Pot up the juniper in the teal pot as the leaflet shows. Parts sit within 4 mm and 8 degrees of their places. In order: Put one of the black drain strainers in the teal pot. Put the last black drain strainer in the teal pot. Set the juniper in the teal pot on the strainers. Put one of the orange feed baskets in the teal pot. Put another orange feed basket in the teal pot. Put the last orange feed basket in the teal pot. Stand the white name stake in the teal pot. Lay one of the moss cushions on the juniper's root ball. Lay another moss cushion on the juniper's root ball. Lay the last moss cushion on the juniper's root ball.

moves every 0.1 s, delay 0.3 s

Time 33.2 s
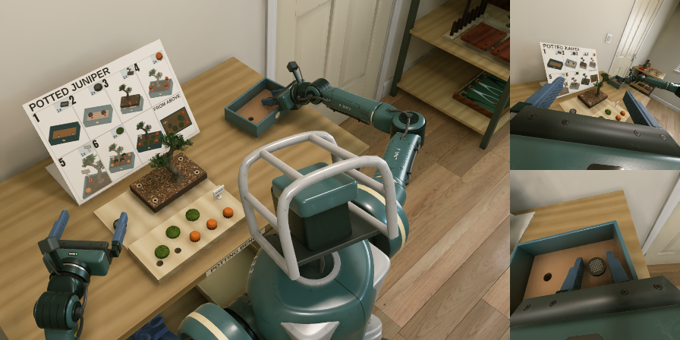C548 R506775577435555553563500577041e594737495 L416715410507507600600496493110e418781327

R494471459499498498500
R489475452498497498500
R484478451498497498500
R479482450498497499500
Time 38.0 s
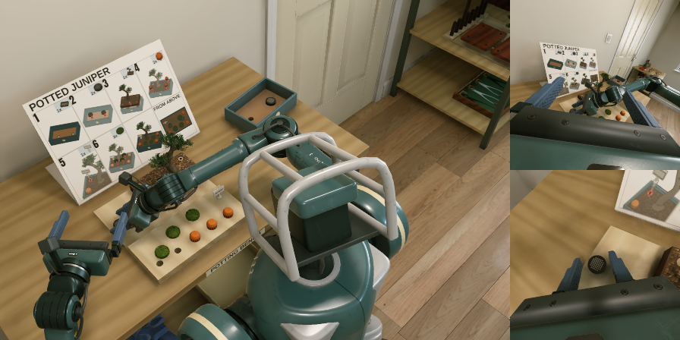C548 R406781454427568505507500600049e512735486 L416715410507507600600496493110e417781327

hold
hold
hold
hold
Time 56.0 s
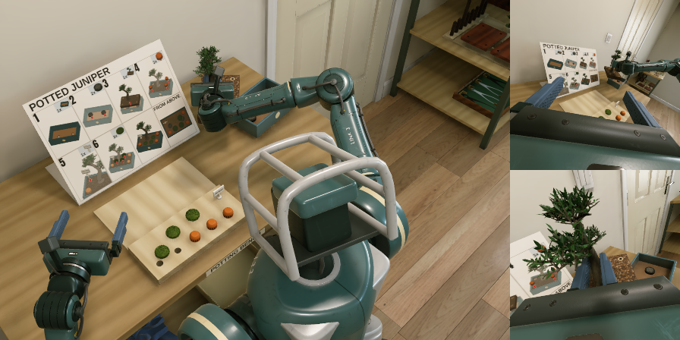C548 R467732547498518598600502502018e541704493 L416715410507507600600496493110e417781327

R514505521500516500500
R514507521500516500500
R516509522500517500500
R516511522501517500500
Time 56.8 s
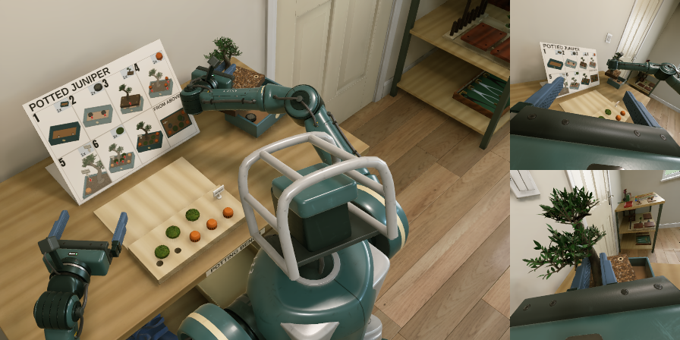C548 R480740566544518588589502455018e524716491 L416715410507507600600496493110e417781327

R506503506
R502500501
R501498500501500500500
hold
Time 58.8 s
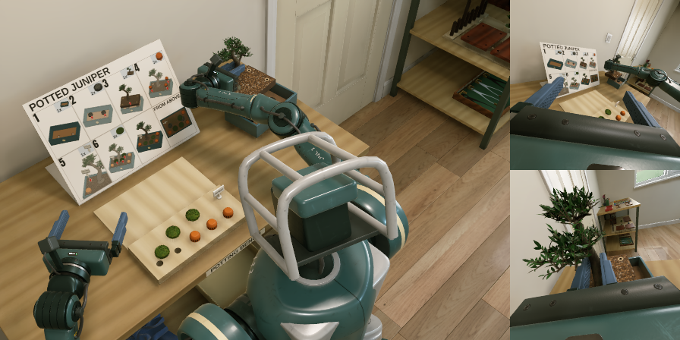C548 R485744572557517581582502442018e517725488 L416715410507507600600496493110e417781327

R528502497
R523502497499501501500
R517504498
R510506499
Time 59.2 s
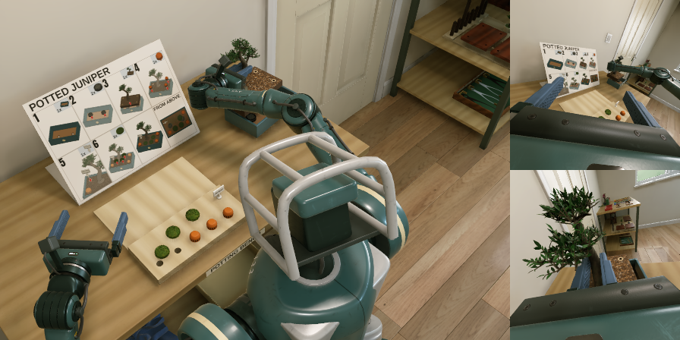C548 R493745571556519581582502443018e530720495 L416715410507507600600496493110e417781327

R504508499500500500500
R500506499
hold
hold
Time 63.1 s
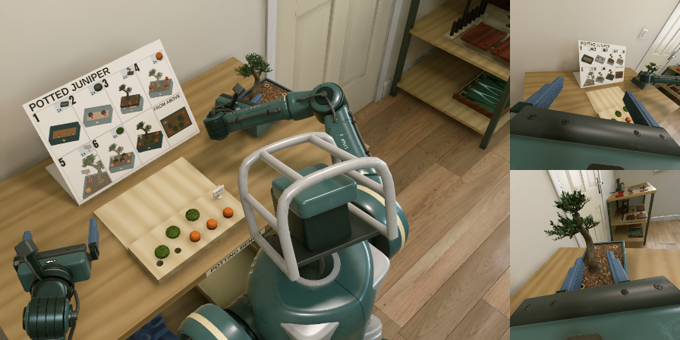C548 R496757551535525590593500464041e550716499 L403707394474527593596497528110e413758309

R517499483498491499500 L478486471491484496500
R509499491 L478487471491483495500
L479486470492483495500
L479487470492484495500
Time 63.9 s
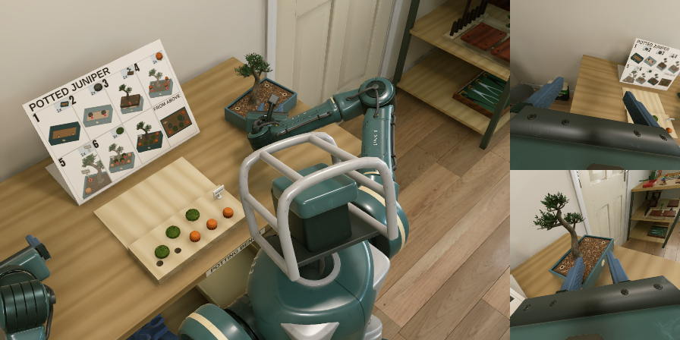C548 R508755539513530595599497488041e571715499 L385696369442553562572499569110e428722288

L484487474494485494500
L487491479496488495500
L491493486497492497500
L495497493
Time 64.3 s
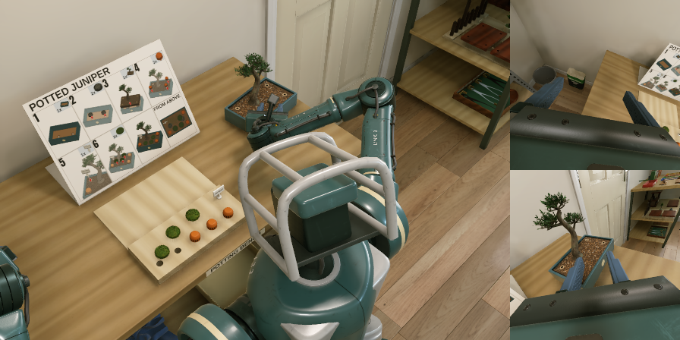C548 R508755539513530595599497487041e571715499 L377690357436564543555499584110e436707287

hold
L500500499500500500500
hold
L500500500
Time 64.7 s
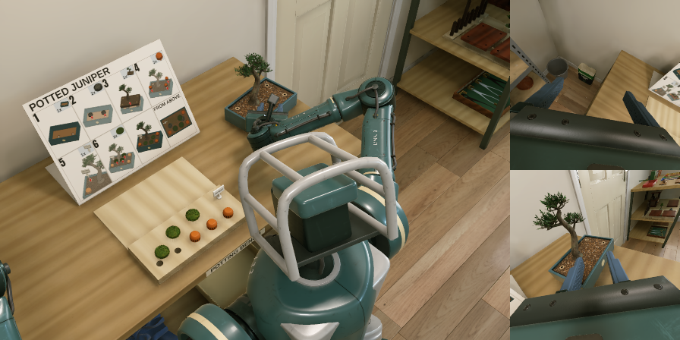C548 R508755539513530595599497487041e571715499 L374688353435568534547500588110e438703288

B499497499
B499493497
B499488495
B499483493
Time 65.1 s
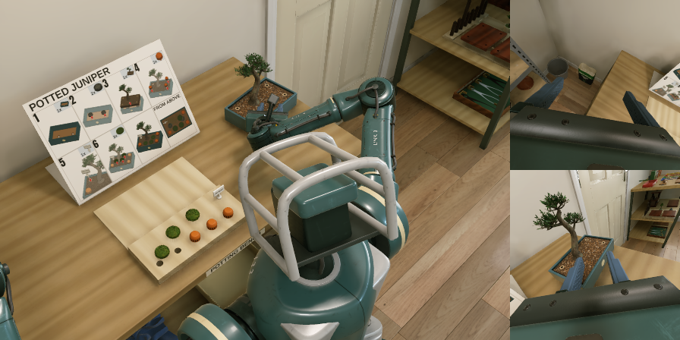C548 R508755539513530595599496487041e571715499 L374688353435568534547500588110e438703288

B498479491
B498475489
B498471487
B497468486
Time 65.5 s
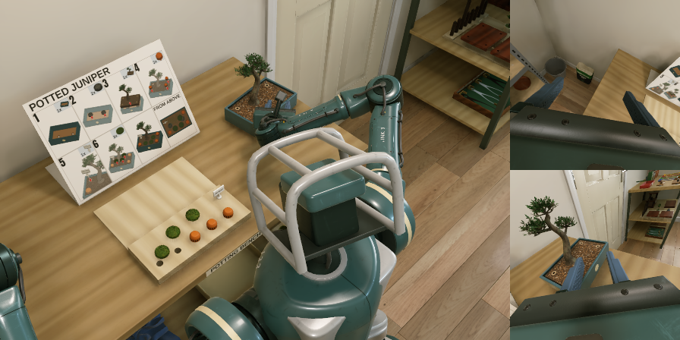C548 R516755544515530594599497485041e578715502 L378688360436568535548500587110e442703294

B497465485
B497464484
B497462483
B496462483
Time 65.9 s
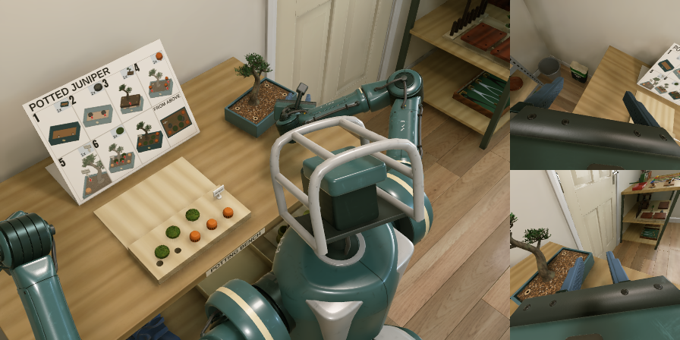C548 R533755552519530594598497481041e594715509 L388688374437568538552500585110e448703306

B496461483
B496462483
B497463484
B497466485
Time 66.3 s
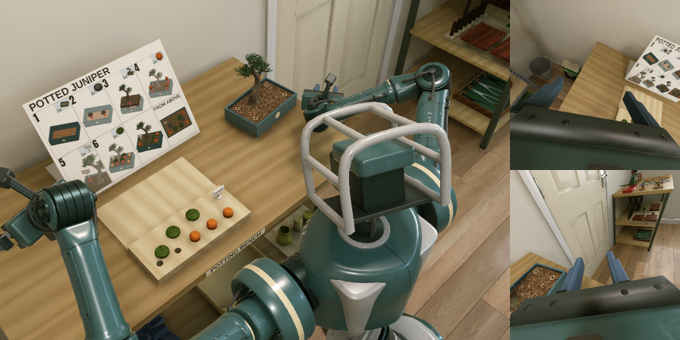C548 R555755562523530593597497477041e613715515 L401688391439568541556500583110e458703320

B497468486
B497471487
B498475489
B499479491
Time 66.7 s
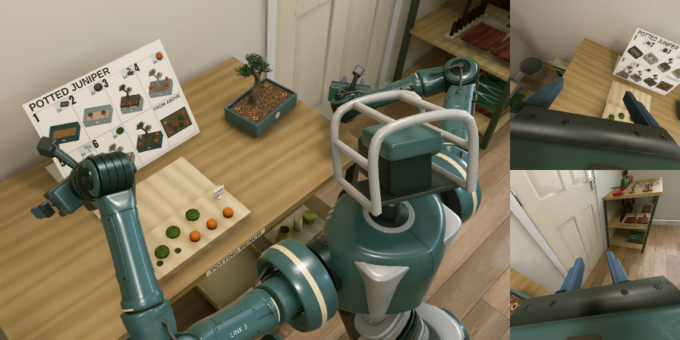C548 R575756570527530591596497472041e630715521 L413688406441568544560500580110e467703333

B499483493
B499488494
B499493496
hold
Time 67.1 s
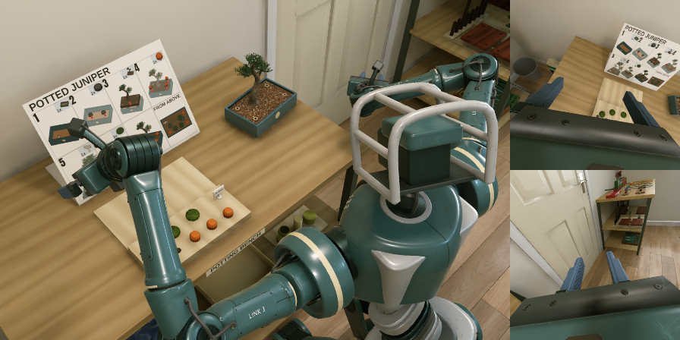C548 R588756575530530590595497469041e642715524 L422688416443568545562500578110e473703341

B500497501
B501494502
B502490503
B503487504
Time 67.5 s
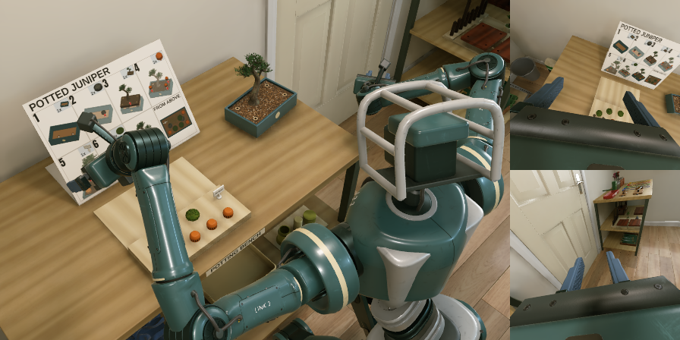C548 R590755575531530590595497469041e644715524 L423688417443568546562500578110e474703342

B503483504
B503479505
B504476506
B505474507
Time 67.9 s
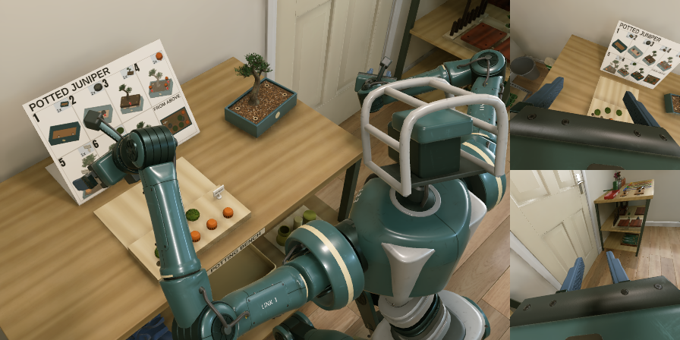C548 R592755579530530591595497470041e647715529 L427688419442568545562500579110e479703345

B505471508
B506468509
B506466509
B506464509
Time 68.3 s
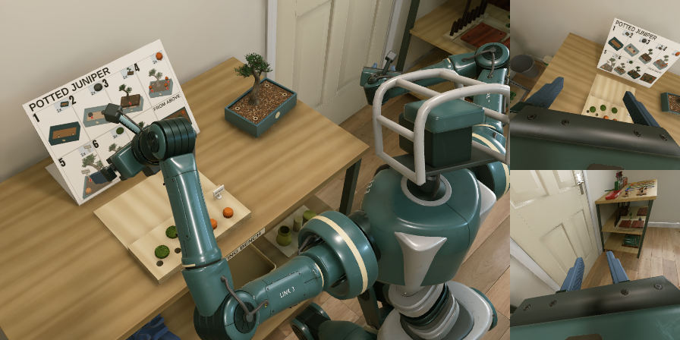C548 R597755587528530591596496472041e652715537 L435688424442568544560500580110e488703350

B506463510
B507461511
B508460511
B508460511
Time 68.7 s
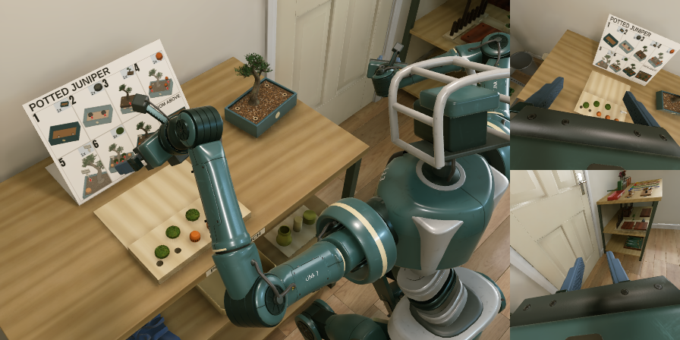C548 R603755598525530592597497474041e660715550 L445688430440568542558500582110e501703358

B507460511
B507460511
B507461510
B507461510
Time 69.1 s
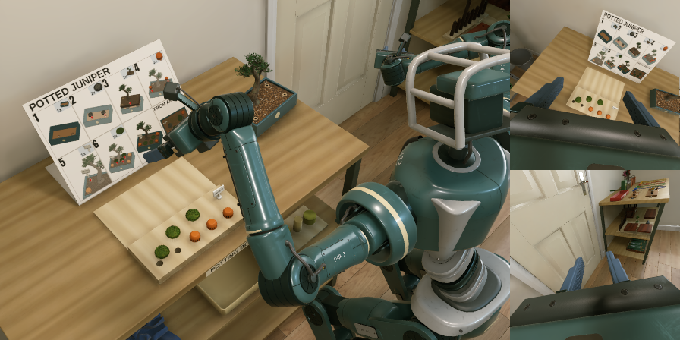C548 R609755611522530593597497478041e667715564 L457688438439568540555500583110e515703368

B507462510
B506464510
B506466509
B506468509
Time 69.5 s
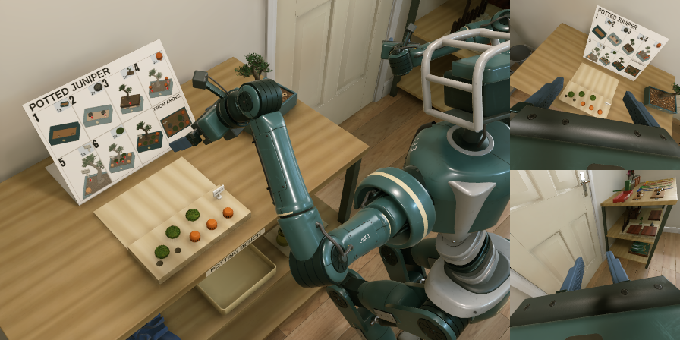C548 R615755623520530593598497481041e675715579 L468688446438568539553500585110e528703378

B505470508
B505473507
B504476506
B504479506
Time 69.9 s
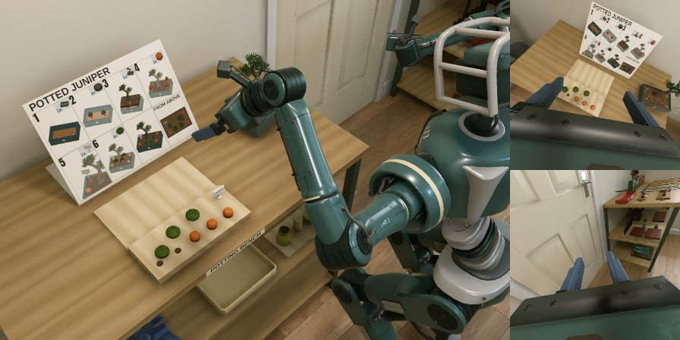C548 R619756634517530594598497483041e680715591 L477688453437568537550500586110e539703386

B503483505
B502486504
B501490503
B501493502
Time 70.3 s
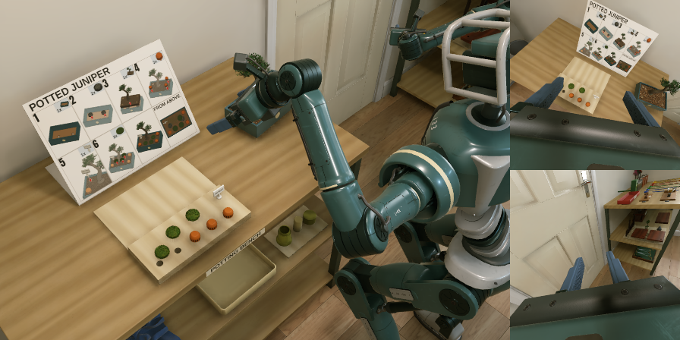C548 R622756641516530594599497485041e684715599 L484688458436568536549500587110e546703392

hold
hold
hold
hold
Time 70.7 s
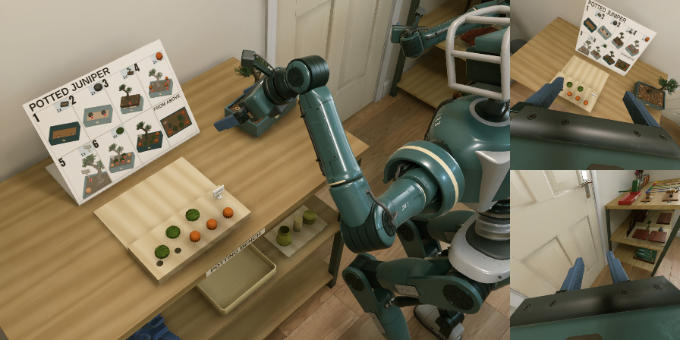C548 R623756643515530594599497485041e685715602 L486688459436568535548500587110e548703393

hold
L500510500500499500460
L500523500500499500460
L499537501500498500460
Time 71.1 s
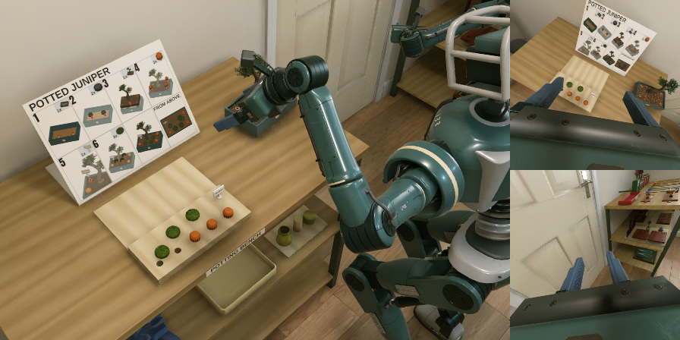C548 R623755643515530594599497485041e685715601 L485688459436568535548500587110e548703393

L499544502500497500460
L499539503500498499460
L500529503500498499464e479538507
L500523504499499500500e504507495
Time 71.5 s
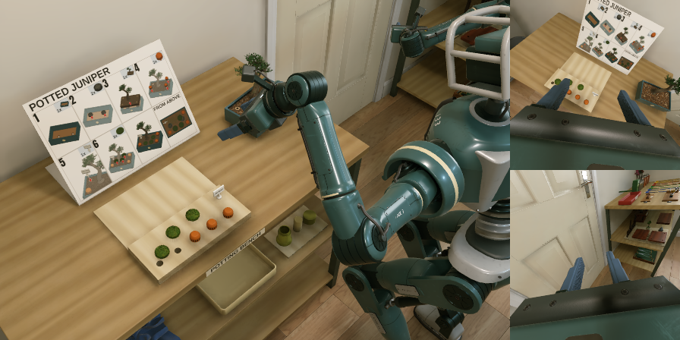C548 R623755643515530594599497485041e685715601 L485701459435568533546500589080e543715391

L500523502499499500500e527485482
L501528498500497499500e529488480
L500541500501496499500e522499485
L498551502500496499500
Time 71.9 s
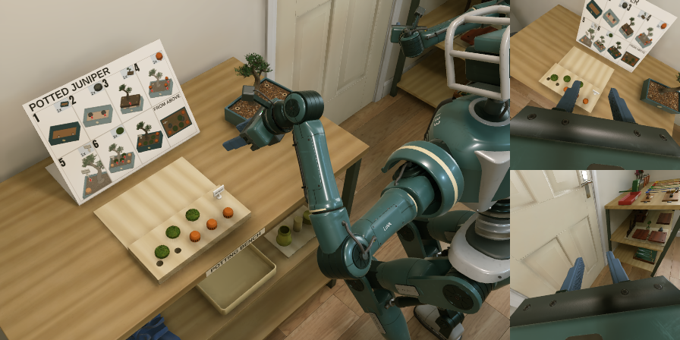C548 R623755643515530594599497485041e685715601 L485712461434568531544501590044e544721389

L499554502499496498500
L499555501499496498500
L499556501500496498500
L499554501500496498500
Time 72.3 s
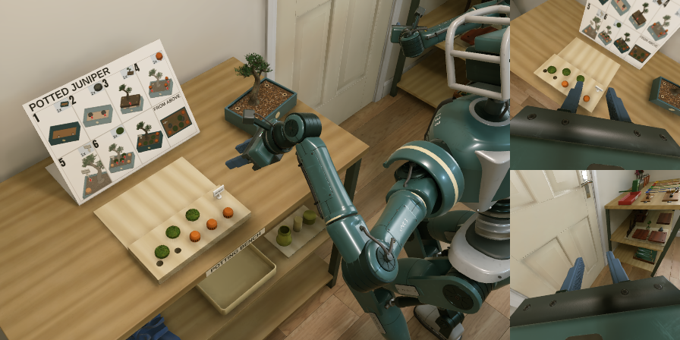C548 R623755643515530594599497485041e685715601 L484731461433569528538500592044e552720383

L498551501499496498500
L497545501499496499500
L498534500499497499500
L499522500500498499500
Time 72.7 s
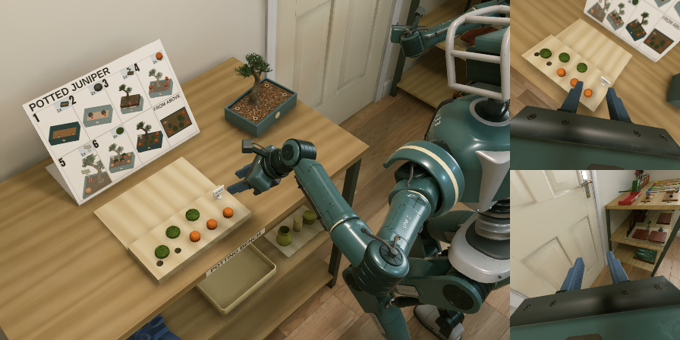C548 R623755643515530594599497485041e685715601 L483756462434571522532500595044e555719383

hold
L499502500
hold
L500500500
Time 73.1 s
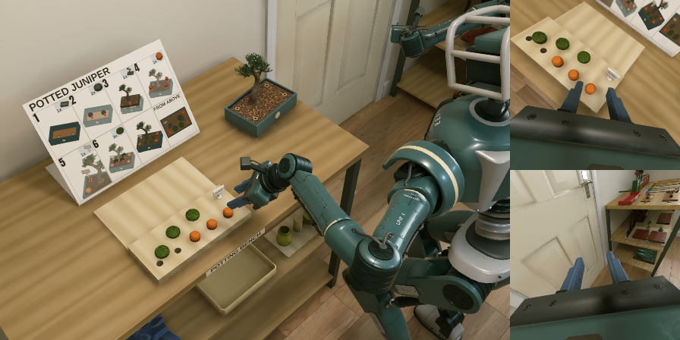C548 R623755643515530594599497485041e685715601 L482764462434572521529500596044e553719384

Le499506499
Le498513498
Le496519499
Le496520499
Le497518499
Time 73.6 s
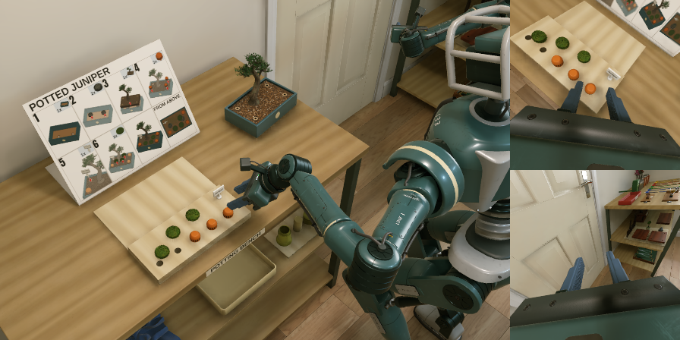C548 R623755643515530594599497485041e685715601 L482764462434572521529500596044e552722383

Le497517500
Le496519501
Le497518500
L500499501e496516501
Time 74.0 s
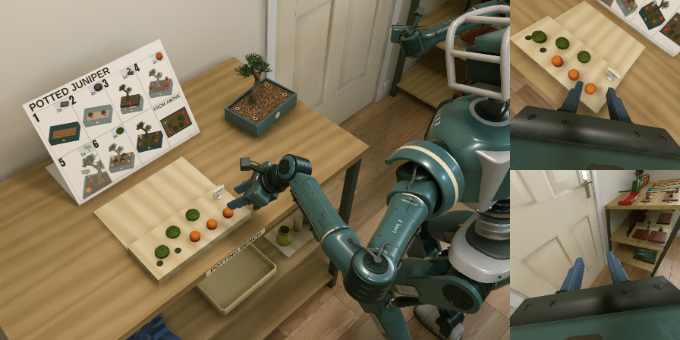C548 R623756643515530594599497485041e685715601 L482764462434572521529500596044e551729383

Re500500500 L500500501e496516502
Le497515503
Le498515502
Le498515502
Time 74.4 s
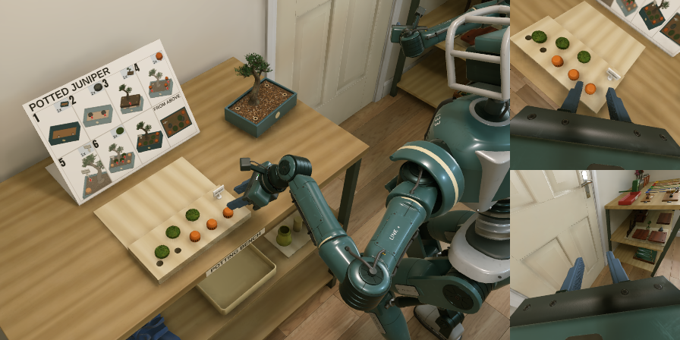C548 R623755643515530594599497485041e685715601 L482764462434572521529500596044e550737383

Le498514502
Le497514504
Le498515503
Le497514505
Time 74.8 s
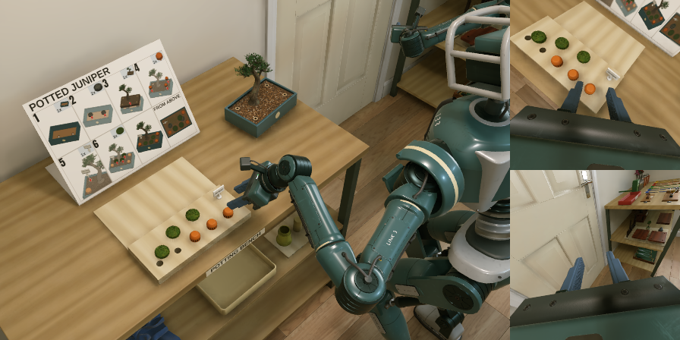C548 R623755643515530594599497485041e685715601 L482764462434572521529500596044e549743384

L500500501
hold
L500500500
hold
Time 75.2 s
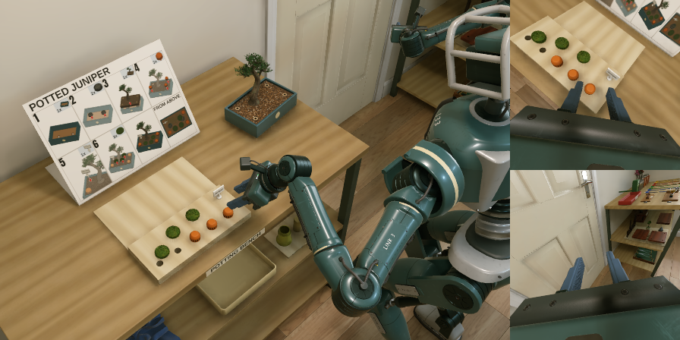C548 R623755643515530594599497485041e685715601 L482764462434572521529500596044e548748385

hold
L493507500
L486514499
L486518499
L491519500
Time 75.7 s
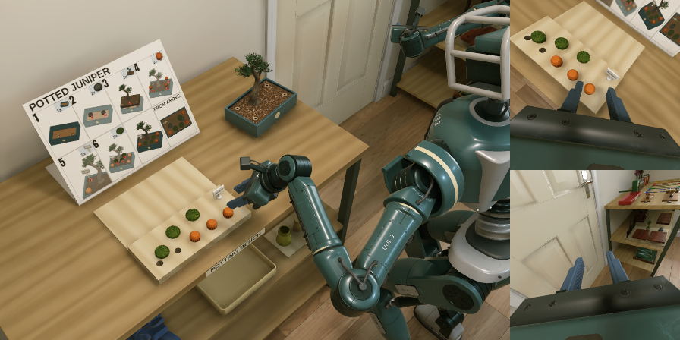C548 R623755643515530594599497485041e685715601 L481765462434572521529500596044e547748385

L496518500
L498516500
L500510500
hold
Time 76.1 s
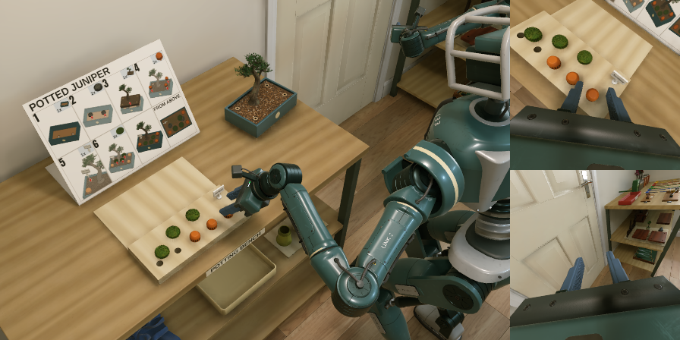C548 R623755643515530594599497485041e685715601 L477773462434572520529500596044e548747385

hold
L500499500500500500480
hold
L500500500
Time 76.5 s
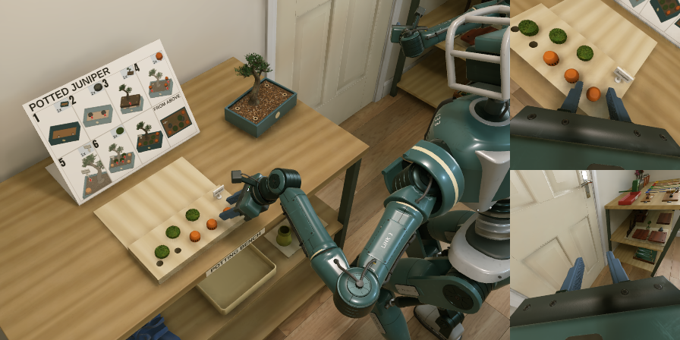C548 R623755643515530594599497485041e685715601 L477775462434572520529500596044e548747385

hold
L500501500500500500497
hold
L500501500499500500490
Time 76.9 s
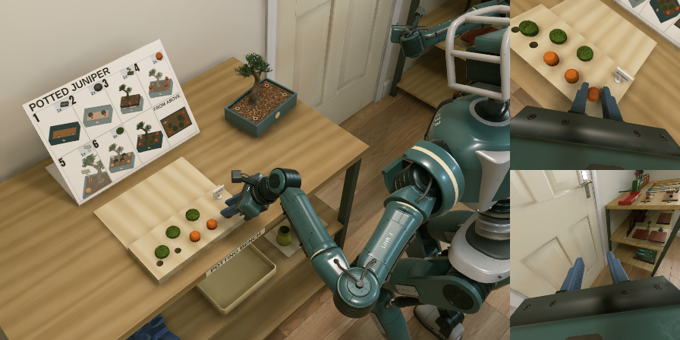C548 R623755643515530594599497485041e685715601 L477775462433572521529500596024e548747385

Le499503501
hold
L500504500500500499504
L500504500500500499515
hold
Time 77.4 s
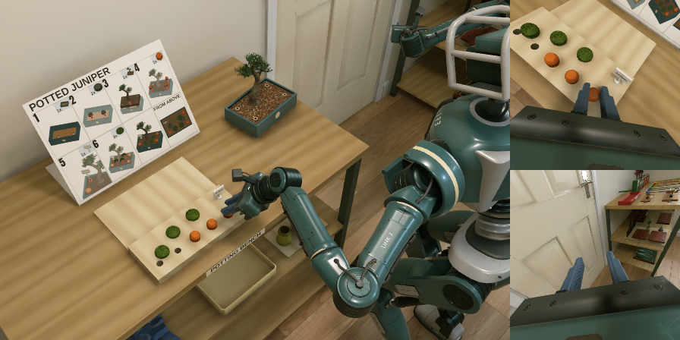C548 R623756643515530594599497485041e685715601 L477774462433571520529501596019e548748385

L500499500
hold
L500500500
L499503500
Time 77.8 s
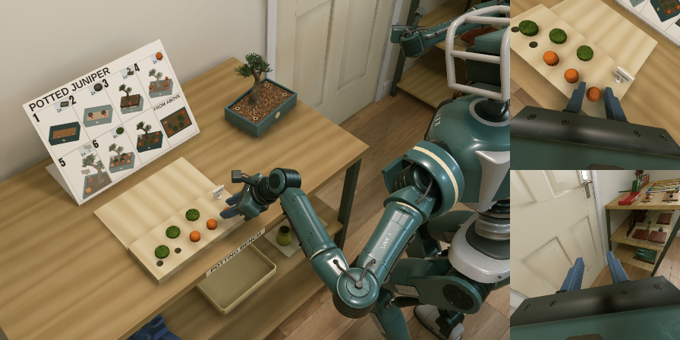C548 R623755643515530594599497485041e685715601 L477775462433572520529500596034e548748385

L499506500
L499505500
hold
hold
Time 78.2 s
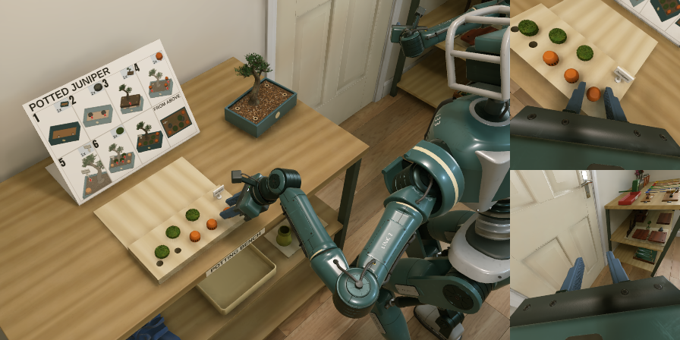C548 R623755643515530594599497485041e685715601 L476776462433572520529500596034e548748385

L500500500500500500489
hold
hold
hold
hold
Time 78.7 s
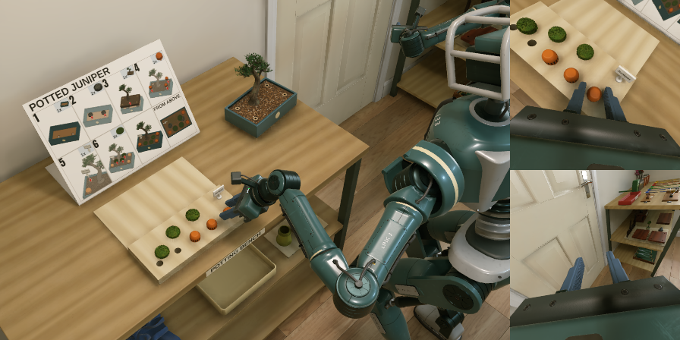C548 R623755643515530594599497485041e685715601 L476777462433572520529500596026e548748385

L500500500500500500496
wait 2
L500490500
L500480502
L503472510
L507471520500499500500
L511474534500498500500
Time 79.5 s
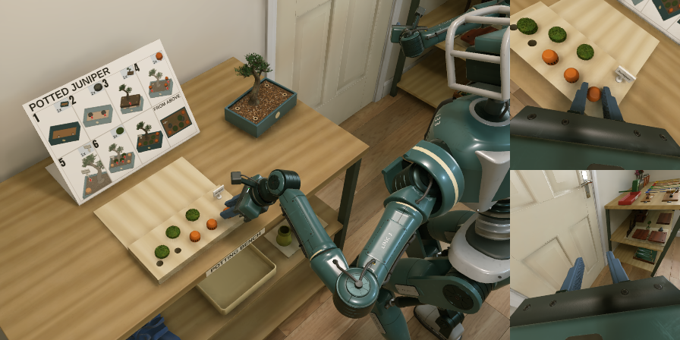C548 R623755643515530594599497485041e685715601 L476774462433572520529500596026e547747385

L514479545500498500500
L516484551
L517488552500499500500
L517491553
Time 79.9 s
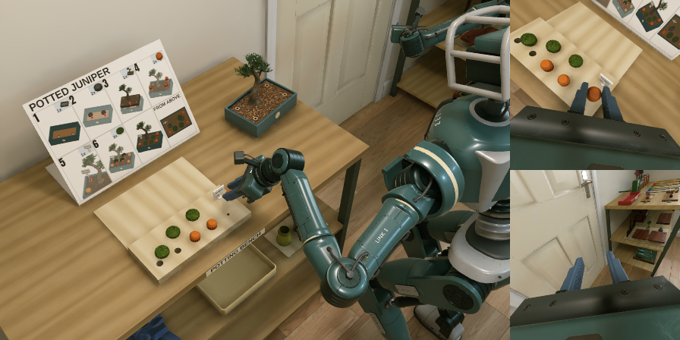C548 R623755643515530594599497485041e685715601 L480763472433572519527500596026e536740394

L517493553e473470549
L517495553e478470552
L517495553501499501500e482473555
L518497553e486478557
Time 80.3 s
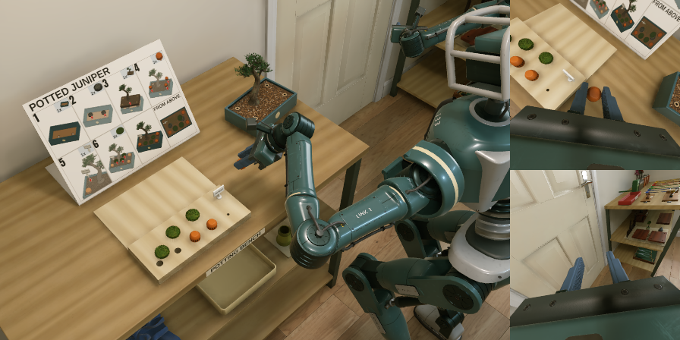C548 R623755643515530594599497485041e685715601 L487758495433572518526500596026e522728413

L518497554e491480559
L518498553
L518498553
L518499554
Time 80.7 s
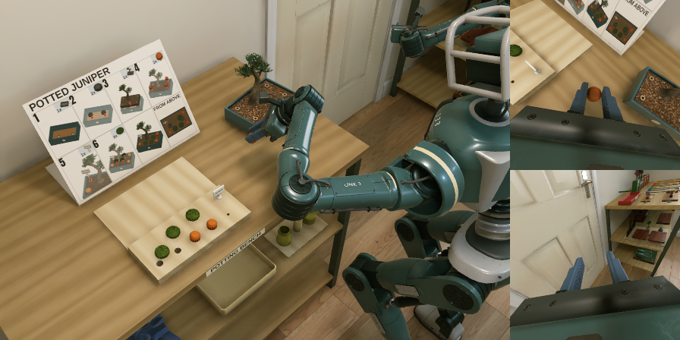C548 R623755643515530594599497485041e685715601 L494756517433572518525500597026e516718437

L517499554500501501500
L516500554e512494556
L514500555501501501500e516494553
L512501555e518500551
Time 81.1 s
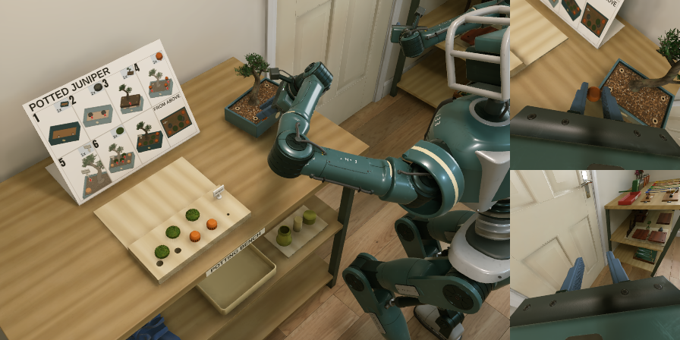C548 R623755643515530594599497485041e685715601 L502756540433572518525500597026e517714461

L510503555501502500500e520505550
L507504554
L504504551500502501500
L501503540
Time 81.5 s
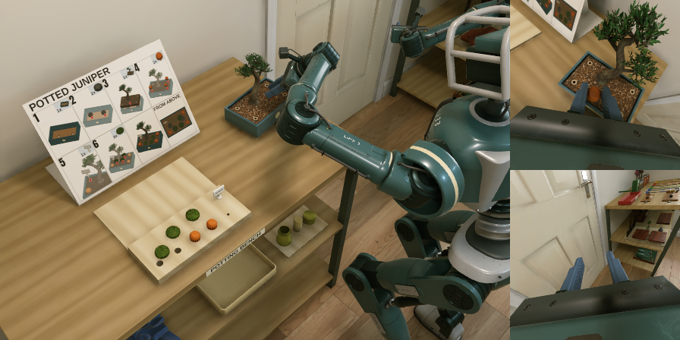C548 R623756643515530594599497485041e685715601 L508756563433572518526500597026e524714483

L499502527
L499501513501501500500
L499500504
hold
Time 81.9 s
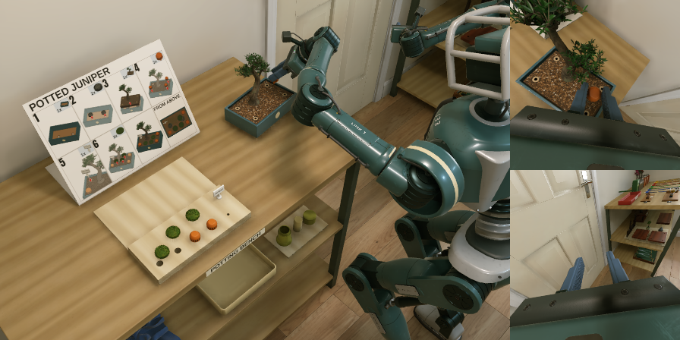C548 R623756643515530594599497485041e685715601 L509758582433572519527500596026e533717498

hold
hold
hold
L500500500
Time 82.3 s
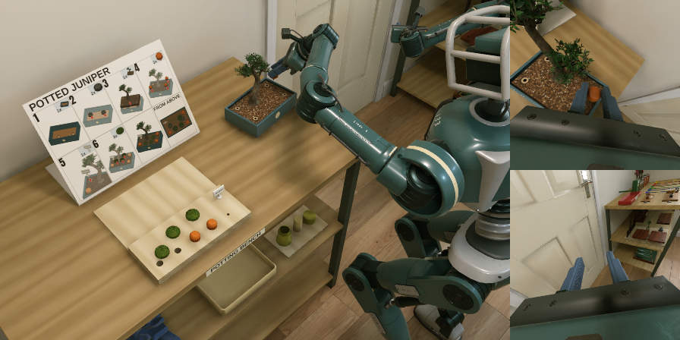C548 R623755643515530594599497485041e685715601 L509758584433572520528499596026e533717498

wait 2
L495504503
L490507505500499500500
L488510506500499499500
L489510505501499499500
L493511504
L497511502
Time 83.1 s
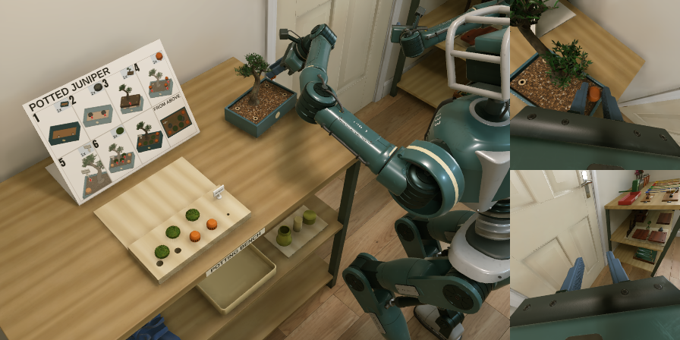C548 R623755643515530594599497485041e685715601 L507760585433572519527499596026e534719500

L500512501
L500512500
L500512499
L500511500
